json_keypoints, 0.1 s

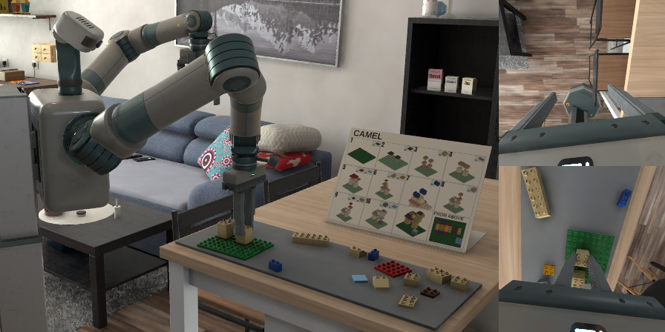R 434 -296 948, 0 0 -100, -87 -48 0, 30. L 518 268 1203, 0 0 -100, 58 -82 0, 128. Base. Camera -225 -1763 1546, 40 88 -26, 91 -41 1
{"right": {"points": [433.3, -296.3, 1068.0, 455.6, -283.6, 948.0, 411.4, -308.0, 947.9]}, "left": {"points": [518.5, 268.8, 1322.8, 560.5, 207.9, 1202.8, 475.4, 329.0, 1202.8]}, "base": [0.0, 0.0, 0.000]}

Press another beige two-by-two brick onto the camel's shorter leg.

{"right": {"points": [433.4, -296.4, 1067.2, 442.2, -291.4, 947.2, 424.7, -301.0, 947.2]}, "left": {"points": [518.5, 268.6, 1323.4, 560.6, 207.8, 1203.4, 475.5, 328.8, 1203.5]}, "base": [0.1, 0.2, 0.000]}
